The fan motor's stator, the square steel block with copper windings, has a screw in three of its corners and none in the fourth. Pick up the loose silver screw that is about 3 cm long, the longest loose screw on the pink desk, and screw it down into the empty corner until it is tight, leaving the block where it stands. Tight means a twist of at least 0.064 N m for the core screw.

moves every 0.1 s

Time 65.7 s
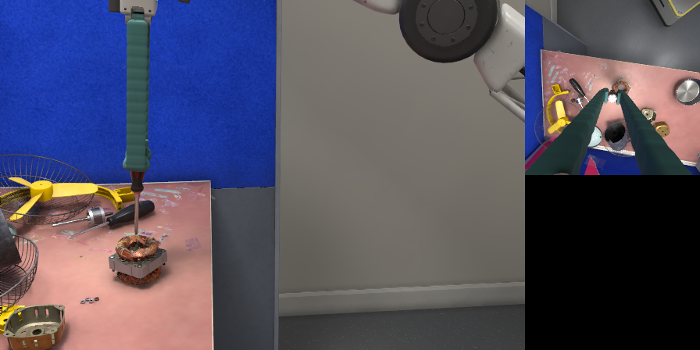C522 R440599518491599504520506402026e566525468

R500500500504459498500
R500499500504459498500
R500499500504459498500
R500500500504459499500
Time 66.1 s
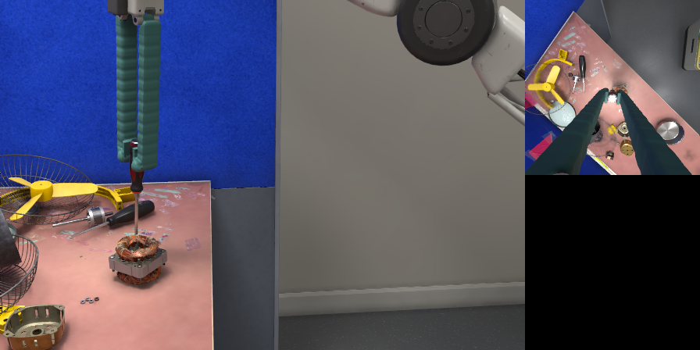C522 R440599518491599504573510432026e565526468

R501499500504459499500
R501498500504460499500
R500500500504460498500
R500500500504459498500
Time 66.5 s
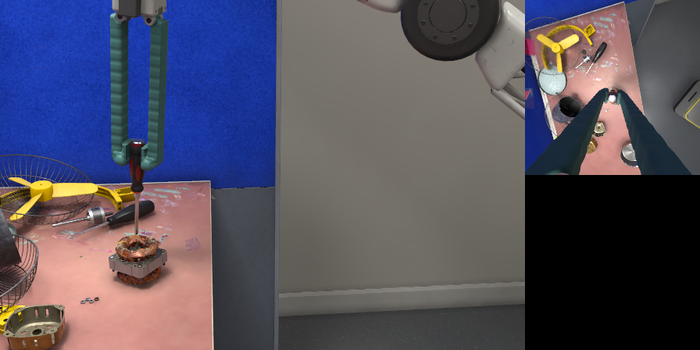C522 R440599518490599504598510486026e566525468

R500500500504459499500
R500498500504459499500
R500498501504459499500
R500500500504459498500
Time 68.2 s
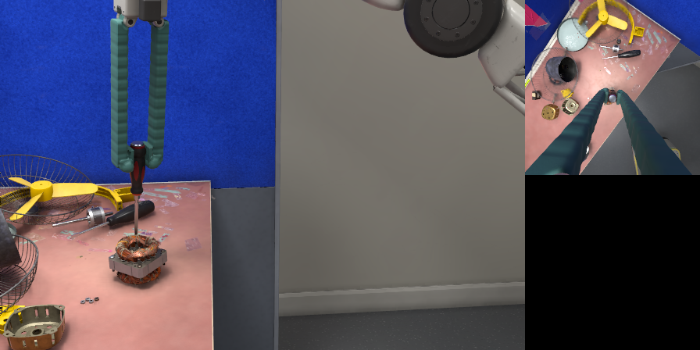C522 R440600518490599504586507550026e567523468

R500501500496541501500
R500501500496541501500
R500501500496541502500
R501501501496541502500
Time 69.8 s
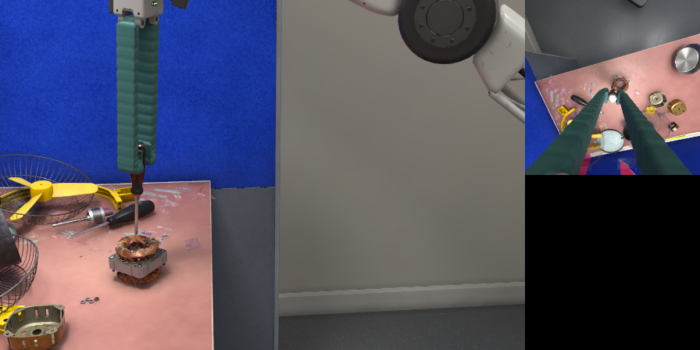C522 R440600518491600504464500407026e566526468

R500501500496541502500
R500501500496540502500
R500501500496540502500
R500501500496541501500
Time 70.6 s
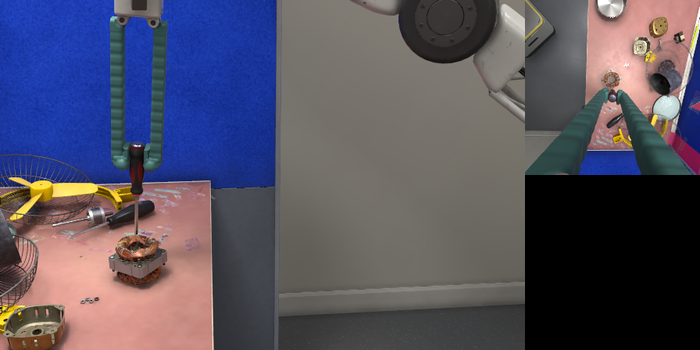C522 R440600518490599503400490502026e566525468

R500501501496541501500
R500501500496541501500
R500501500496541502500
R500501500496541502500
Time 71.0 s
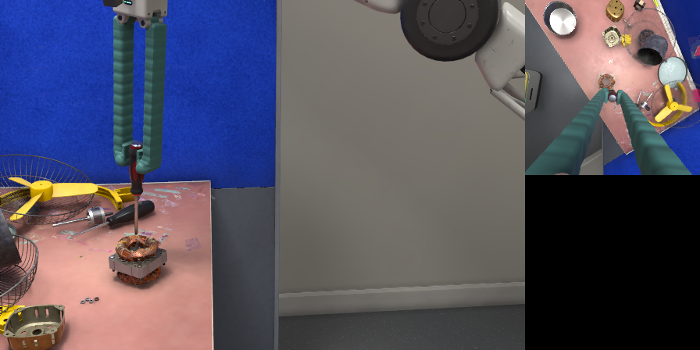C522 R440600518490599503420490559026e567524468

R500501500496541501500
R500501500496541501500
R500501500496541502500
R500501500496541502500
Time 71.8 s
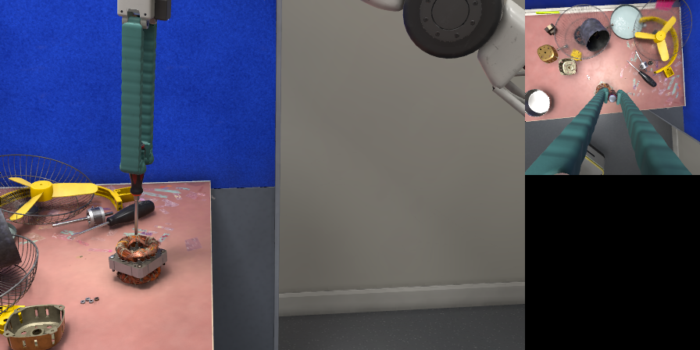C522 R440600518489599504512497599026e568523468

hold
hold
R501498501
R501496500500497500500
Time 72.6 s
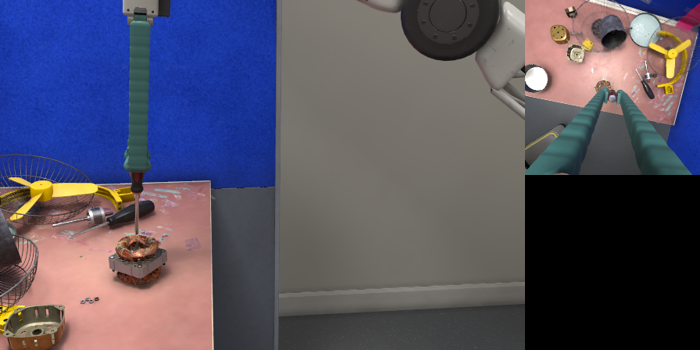C522 R440599518490599504473494596026e567525468

R500499500504459498500
R500500500504459498500
R501499500504460499500
R501499500504460499500
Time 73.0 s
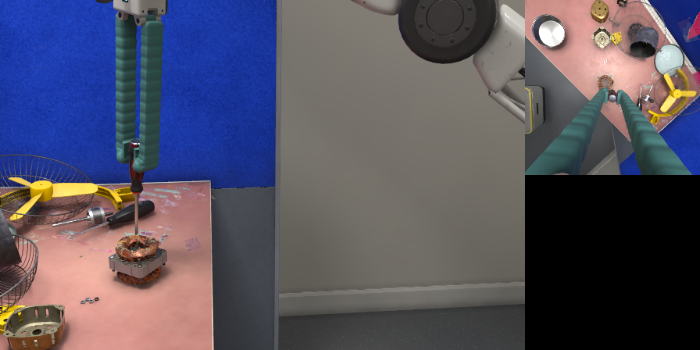C522 R440599518490599504423490563026e566525468

R500499500504459498500
R500500500504459498500
R500500500504459498500
R501498500504459498500
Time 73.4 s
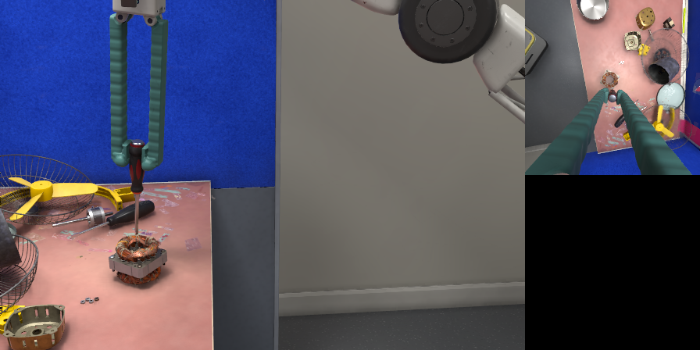C522 R440599518490599504401490506026e566525468

R500500500504459498500
R501500500504459498500
R501499500504459498500
R500499500504459498500
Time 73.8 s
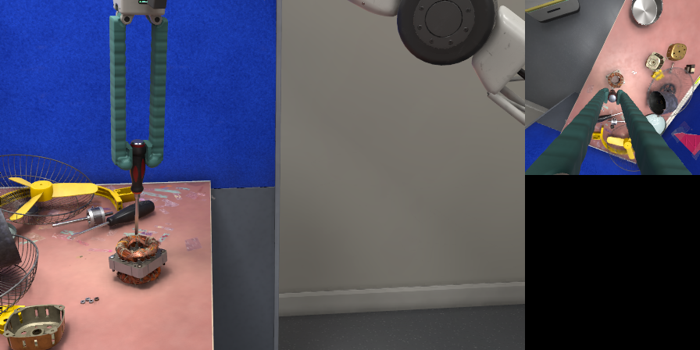C522 R440599518491600504415494448026e566526468

R500500500504459498500
R500500500504460498500
R500498500504460499500
R500499500504459499500
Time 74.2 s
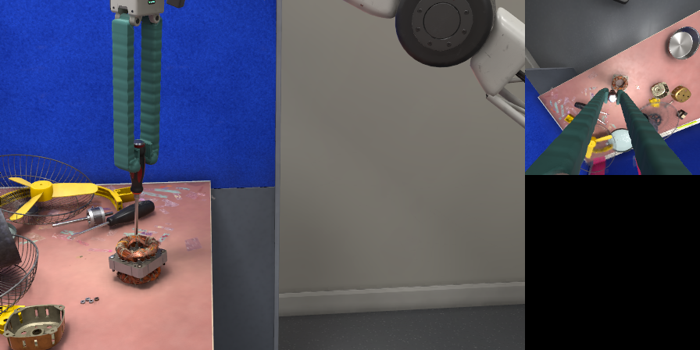C522 R440599518491600504460500408026e565526468

R501499500504459498500
R501500500504459498500
R500500500504459498500
R500498500504459499500
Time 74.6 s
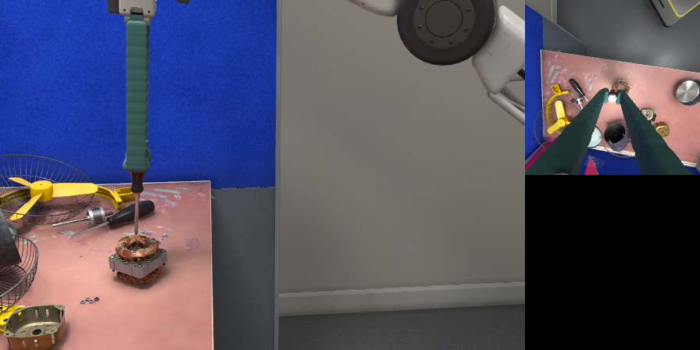C522 R440599518491599504520506402026e565526468

R500500500504459498500
R501499500504459498500
R500500500504459498500
R500499500504459499500
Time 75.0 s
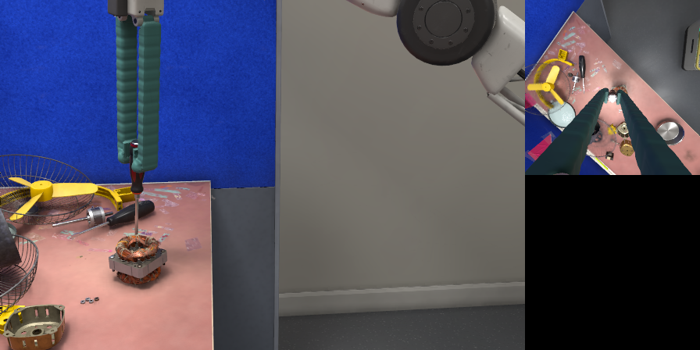C522 R440599518491599504573510432026e565526468

R500499500504460499500
R501499500504460499500
R500499501504459499500
R500499501504459499500
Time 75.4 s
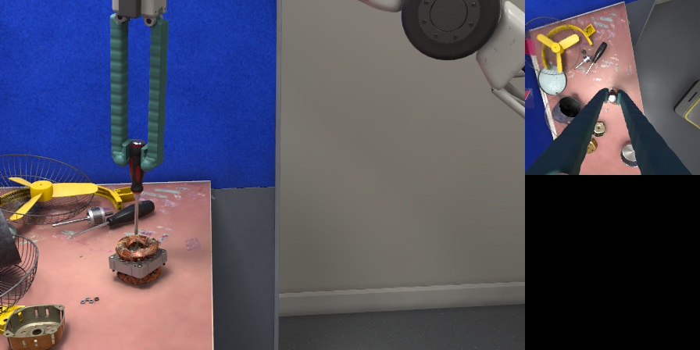C522 R440599518490599505598511486026e567524468

R500500500504459498500
R500499499504459498500
R500500500504459498500
R500499500504459499500
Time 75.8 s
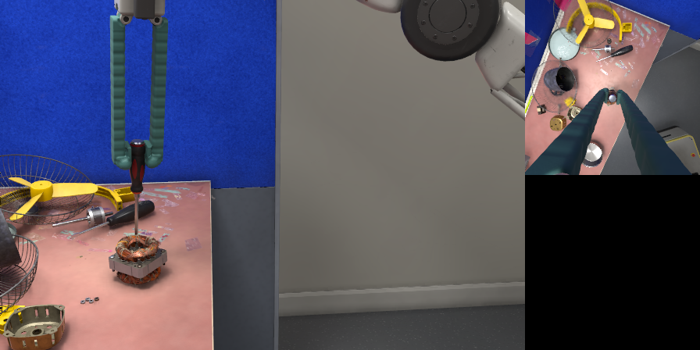C522 R440599518490599504589507546026e567525468

R500499500504459499500
R501500500503468499500
R501502500501485499500
R500502500500496500500
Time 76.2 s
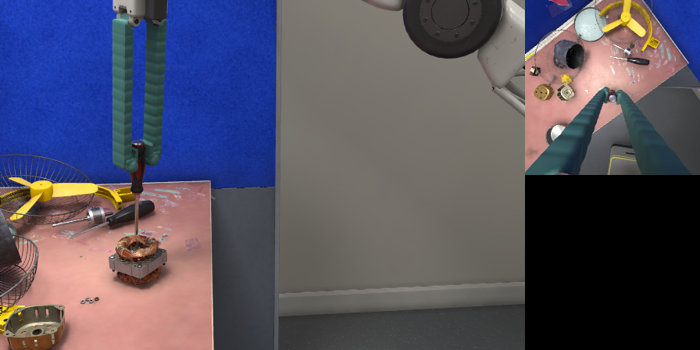C522 R440599518490599504561503579026e567524468

R500503500
R500502500
hold
hold
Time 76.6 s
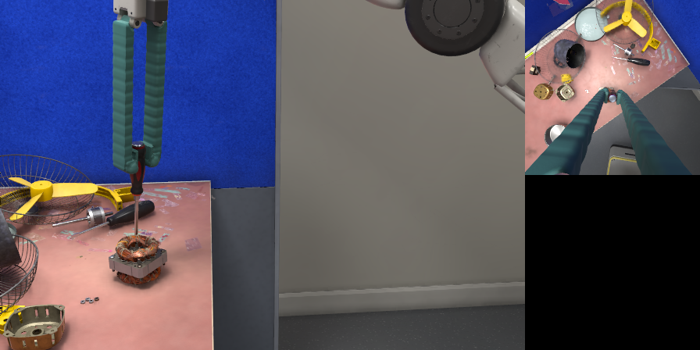C522 R440600518490599504560503580026e568523468

R500501500498517500500
R500501500497534501500
R500501500496541501500
R500501500496541502500
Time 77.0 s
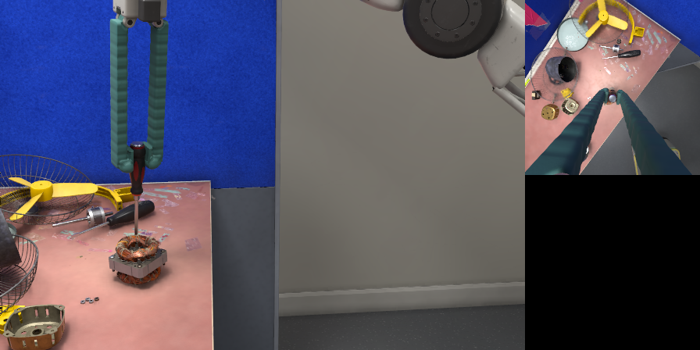C522 R440600518490599505586506550026e567524468

R500501500496541502500
R500501500496541502500
R500501500496541501500
R500501501496541502500
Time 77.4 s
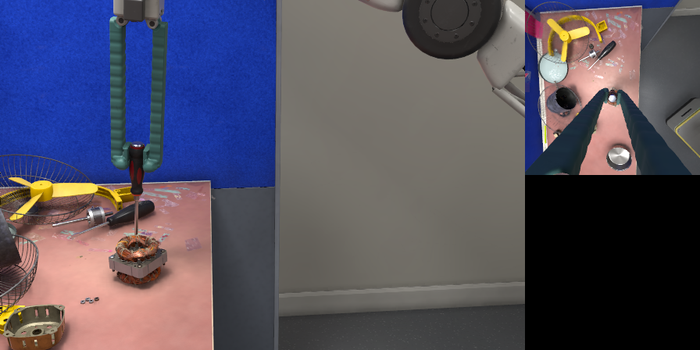C522 R440600518490599505599510491026e567524467

R500501501496541502500
R500501501495541502500
R500501500496541502500
R500501500496541502500
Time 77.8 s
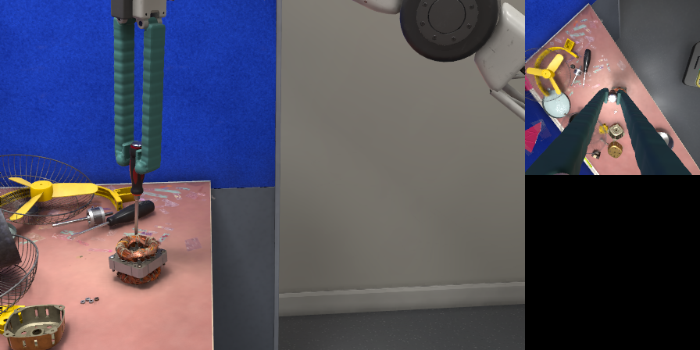C522 R440600518490599504575510435026e567524468

R500501500496541501500
R500501500496541501500
R500501500496541502500
R500501500496541502500
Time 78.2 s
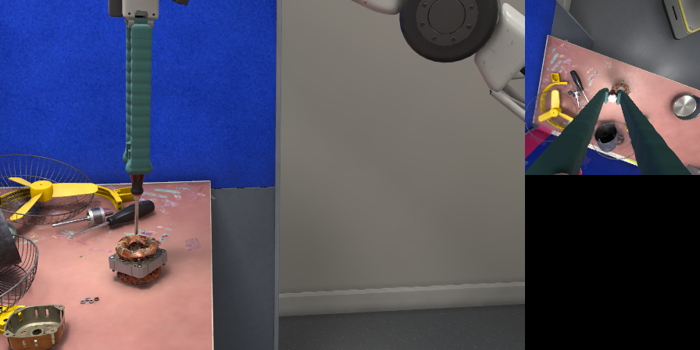C522 R440600518491599505524507403026e566525468

R500501501496541502500
R500501500496541502500
R499501501496540502500
R499501501496540502500
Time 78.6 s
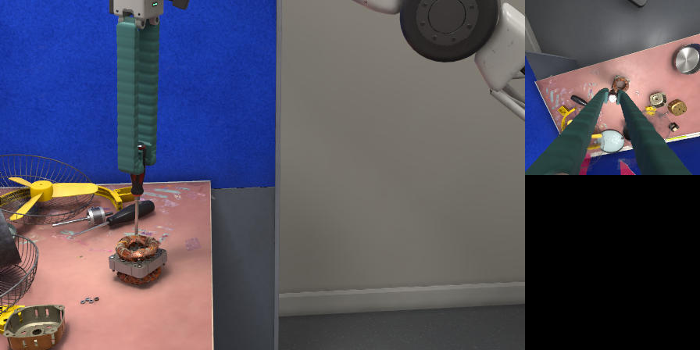C522 R440600518491599504465501406026e566525468

R499501501496541502500
R500501500496541502500
R500501500496541502500
R500501500496541502500
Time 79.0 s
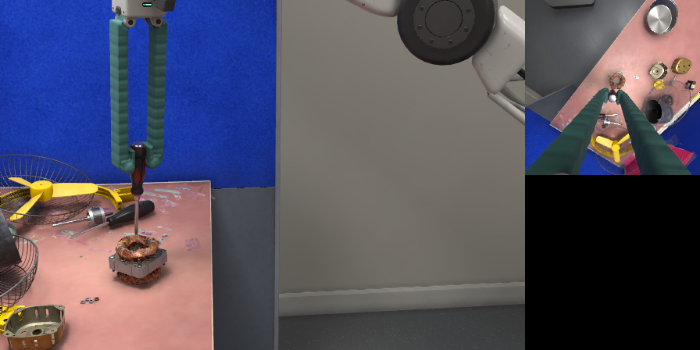C522 R440600518491600503418494444026e566526469

R499501500496541502500
R499501500496541501500
R499501500496541502500
R500501500496541502500
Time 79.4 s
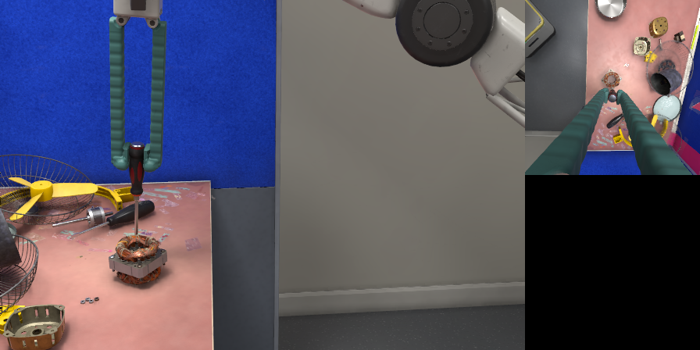C522 R440600518491600503400491502026e566526469

R500501500496541502500
R500501500496541501500
R500501500496541501500
R500501500496541502500
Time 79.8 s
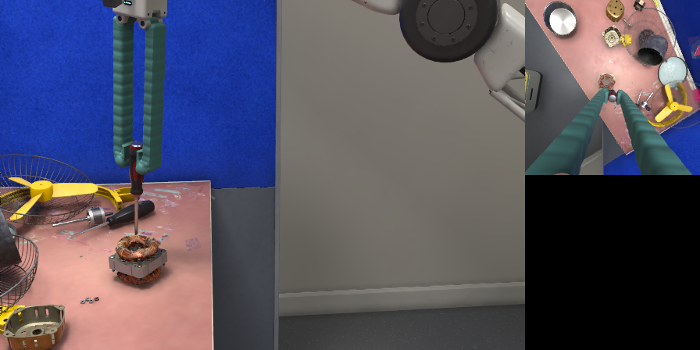C522 R440600518490599503420490559026e566525468

R500501500496541502500
R500501500496541501500
R500501500496540501500
R500501500496540502500
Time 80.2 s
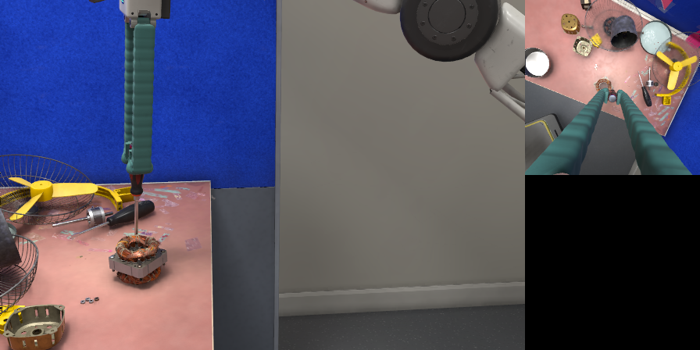C522 R440600518490599503468494595026e567525468

R500501500496541502500
R500501500497532501500
R500501500499516500500
hold
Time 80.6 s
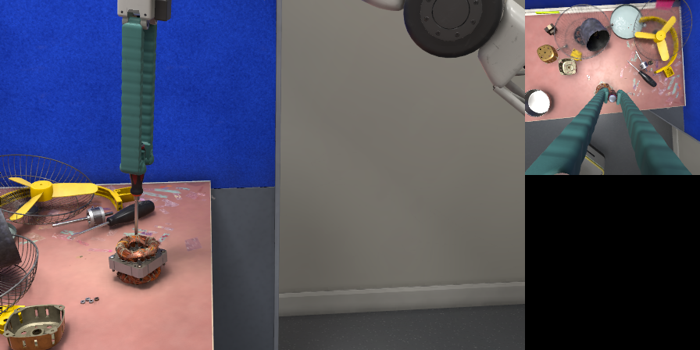C522 R440600518490599504512497599026e568523468

hold
hold
R500498500
R501496500500497500500
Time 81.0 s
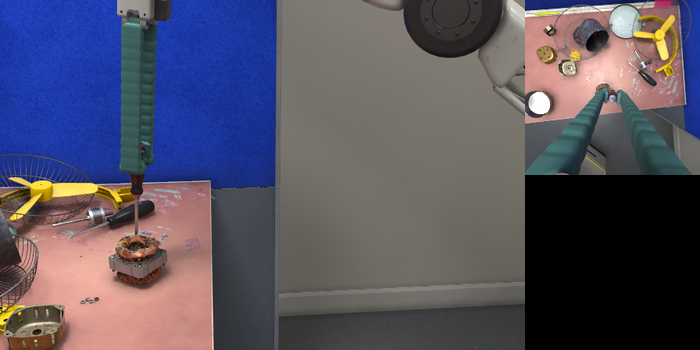C522 R440600518490599504512497599026e567523468

R501495500501483499500
R500496500503467499500
R500500500504460498500
R500499500504460498500
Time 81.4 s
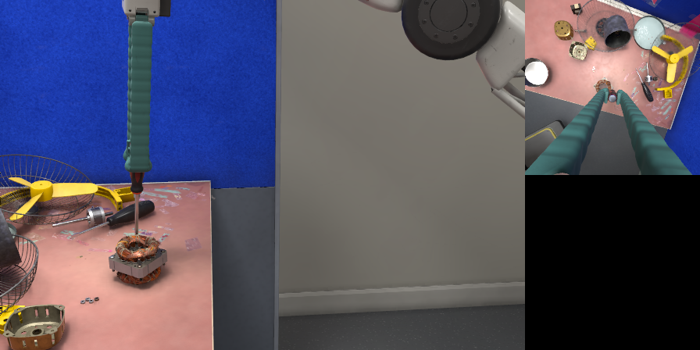C522 R440599518490599504466493594026e567524468

R500499500504460498500
R500499500504459498500
R501499500504459499500
R501500500503460498500
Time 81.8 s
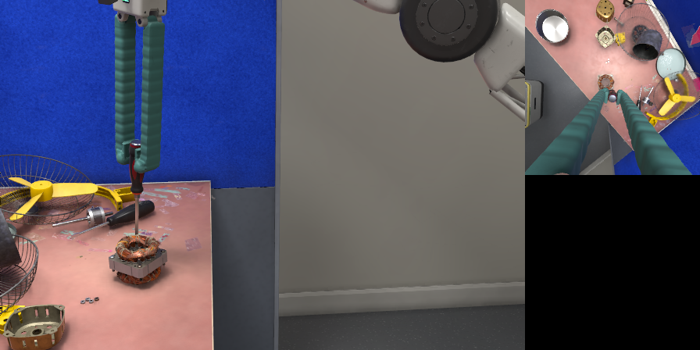C522 R440599518490599504419490557026e566525468

R500499500504460499500
R500501500504459498500
R501498500504459498500
R500500500504460498500
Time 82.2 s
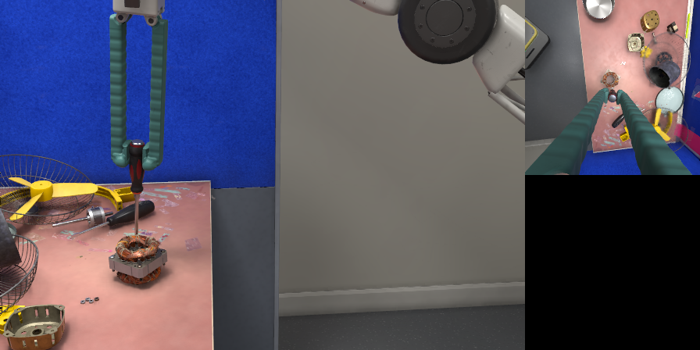C522 R440599518491599504400491500026e566526468

R500500500504460498500
R501499500504459498500
R501500500504459498500
R500498500504460499500
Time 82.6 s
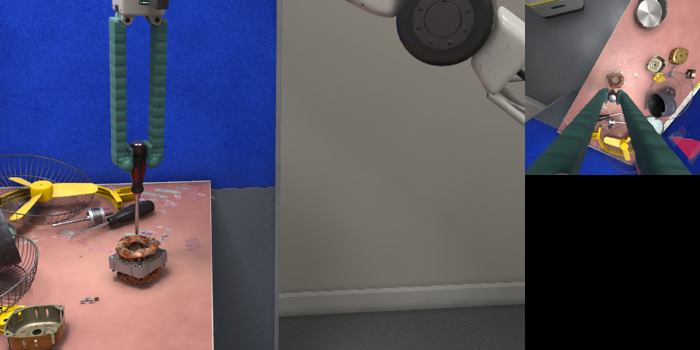C522 R440599518491600504418495443026e565526468

R500498500504460499500
R501499500504459498500
R501500500504459498500
R500500500504460498500
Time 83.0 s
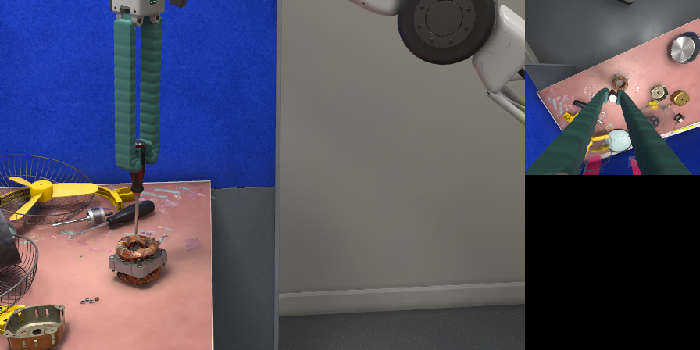C522 R440599518491600504465501406026e566526468

R500499500504460498500
R500500500504459498500
R500500500504459498500
R500499500504460499500
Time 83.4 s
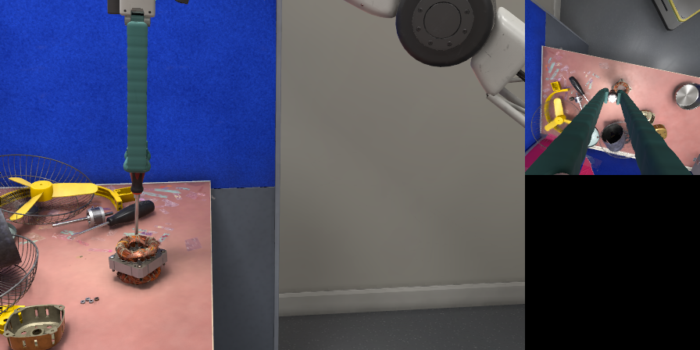C522 R440599518491600504525506403026e565527468

R500499500504460499500
R501498500504459499500
R501500500504459498500
R500499501504460498500
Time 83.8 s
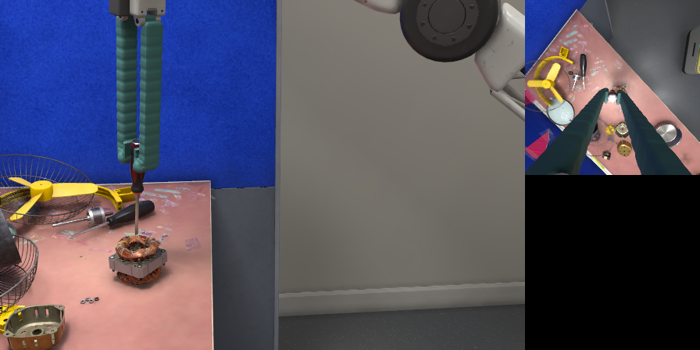C522 R440599518491599504575510435026e566525468

R500500500504460499500
R500499500504459499500
R500498500504459499500
R500500500504460498500
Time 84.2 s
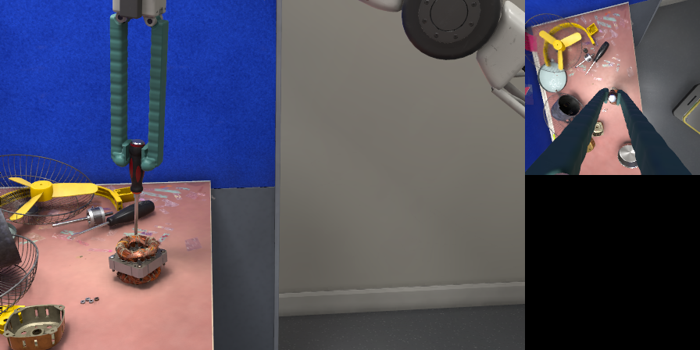C522 R440599518490599504599510490026e567524468

R501500500504460498500
R500499500504459499500
R500500500504462499500
R500500500502476499500
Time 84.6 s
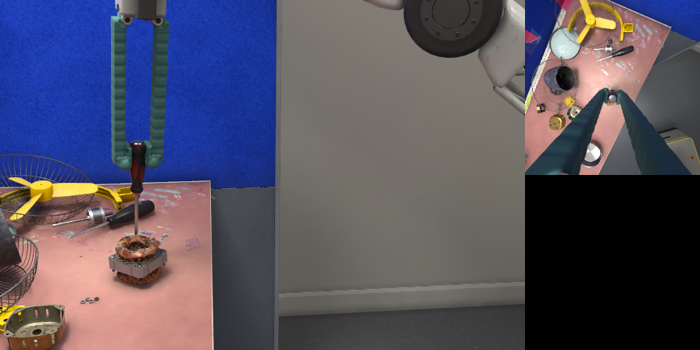C522 R440599518490599505589507545026e567523467

R500502500
R500503500
R500503500
hold
